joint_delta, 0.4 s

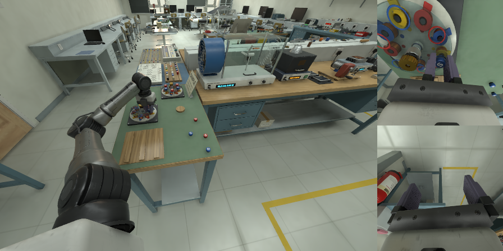R joints 10 112 3 107 115 -96 17, 363 -513 236, 0 0 -100, 0 100 0, 94. L joints -53 60 77 97 74 -112 -139, 184 724 53, 0 -1 -100, 90 -44 0, 20. Torso joints 222. Base. Head 69 45. Camera 189 77 511, 25 67 -70, 93 -36 0

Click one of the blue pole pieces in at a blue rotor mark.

R501500499498499498498500 L502493486504497512501481 B500500500
